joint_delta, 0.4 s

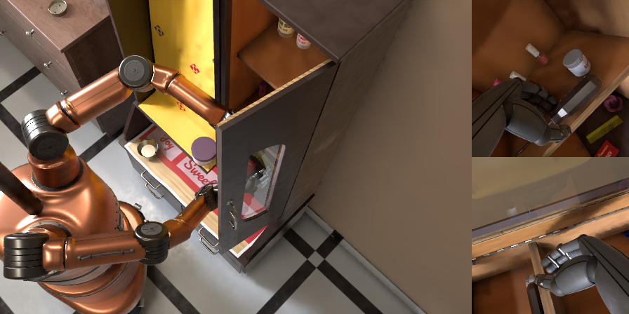R joints -1 100 29 57 149 69 -56, 678 121 918, 50 38 78, 85 -4 -52, 13, tips 12 27 104, 18 52 105, 3 52 105, -11 53 103. L joints 27 61 57 74 72 -72 -92, 668 231 965, 9 -2 -100, -75 -66 -5, 36, tips 13 -15 104, 18 -64 106, 3 -63 105, -10 -64 102. Torso joints 89. Camera 537 -463 2425, 3 39 -92, 100 -1 3

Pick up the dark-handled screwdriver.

Rt500500500i500500500m500500500r500500500 L471516493461505490483501t500500500i500500500m500499500r500500500
